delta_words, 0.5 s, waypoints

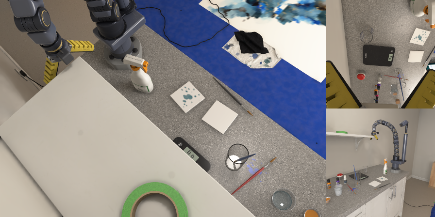R -300 574 355, 0 100 0, 70 0 71, 88. Camera 1046, -12 92 37, 99 13 0

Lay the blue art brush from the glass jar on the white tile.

R right 8 up 5 away 26 tipnear 6 cw 1 tipleft 1 close 10
